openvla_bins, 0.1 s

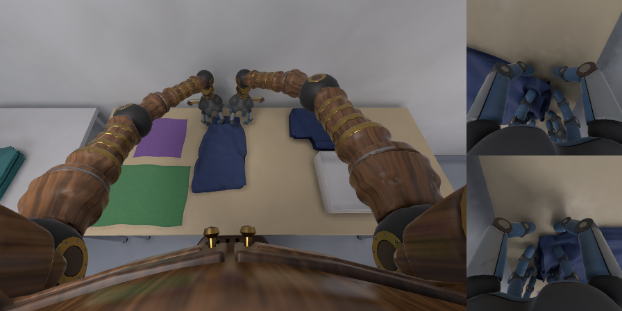R 37 -221 1116, -5 48 88, -64 66 -39, 59, tips 0 -38 179, 39 0 179, 0 41 180, -43 0 181. L -115 -220 1115, 6 46 89, -77 -55 34, 56, tips 0 38 178, 40 0 180, 0 -38 179, -40 0 180. Base. Camera 1705, 0 -47 -89

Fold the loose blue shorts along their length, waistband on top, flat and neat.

128 128 128 128 128 128 54 128 132 126 122 128 126 128 120 125 134 128 126 128 128 128 128 128 128 32 128 123 126 121 128 124 128 136 124 135 128 124 128 128 128
